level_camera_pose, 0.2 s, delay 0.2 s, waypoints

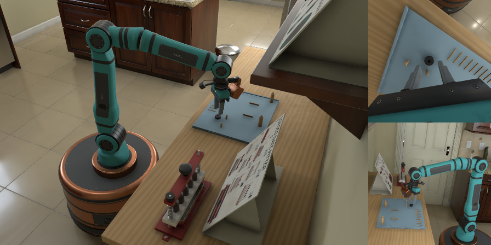R 170 884 1265, 0 100 0, -31 0 95, 42. Base. Camera 948, 1 61 80, 100 -1 0
R543721566500600500469500595042 B500500500

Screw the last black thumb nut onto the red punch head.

R543723566500600500470500595042
